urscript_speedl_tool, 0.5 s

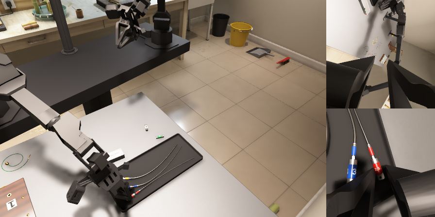R -99 639 323, 50 83 -23, 48 -49 -73, 16. L -153 364 746, -40 47 -79, -12 -88 -47, 19. Camera 659, 1 67 74, 100 -1 0

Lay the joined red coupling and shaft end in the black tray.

speedl(in_tool([0.016, 0.027, -0.099, 0.01, -0.02, 0.01]), a=5) # right
rq_move(191) # right
speedl(in_tool([0.000, 0.000, 0.000, 0.00, 0.00, 0.00]), a=5) # left
rq_move(183) # left
